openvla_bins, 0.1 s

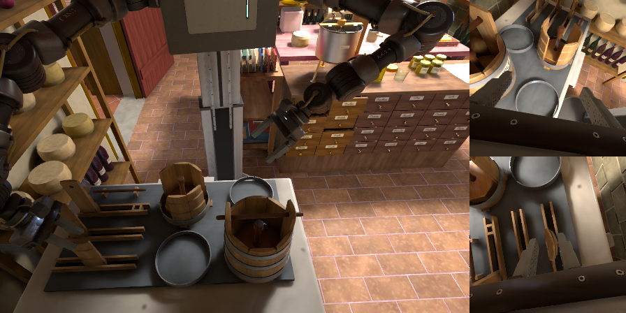R -414 211 655, 50 61 62, 4 70 -72, 31. L 84 -33 774, -72 63 29, -30 -66 69, 110. Base. Camera 774, -1 -71 -70

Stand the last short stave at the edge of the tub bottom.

128 132 133 128 128 128 73 128 128 128 128 128 128 255 128 128 128
